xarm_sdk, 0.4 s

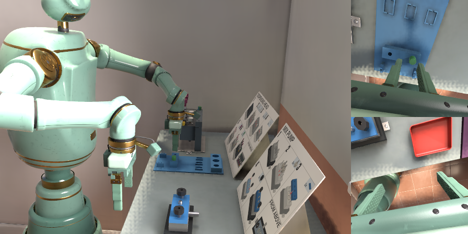R 367 -436 954, 0 0 -100, 0 -100 0, 110. L 454 132 870, 0 0 -100, 0 -100 0, 32. Base. Camera 562 -1246 1404, -8 96 -28, 100 9 2
right.set_servo_cartesian([366.9, -436.1, 954.3, 179.9, 0.0, 0.1])
right.set_gripper_position(850)
left.set_servo_cartesian([453.8, 131.9, 869.5, 180.0, 0.1, 0.1])
left.set_gripper_position(247)
base.move(0.0, 0.0, 0.0)

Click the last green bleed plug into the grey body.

right.set_servo_cartesian([366.8, -435.8, 954.5, 179.9, 0.0, 0.1])
left.set_servo_cartesian([448.2, 123.0, 862.6, 179.8, 0.0, 0.0])
base.move(0.0, 0.1, 0.0)
